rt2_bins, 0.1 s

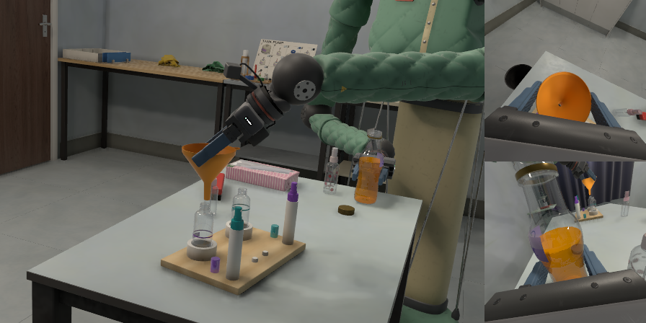R 443 74 72, 92 36 -14, 36 -93 0, 58. L 1051 72 214, 43 -58 -70, -81 -59 0, 88. Base. Camera 1727 756 449, -73 -64 -25, -67 73 9

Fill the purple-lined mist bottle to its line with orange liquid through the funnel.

0 128 128 128 128 128 128 130 128 128 128 128 128 128 56 128 128 128
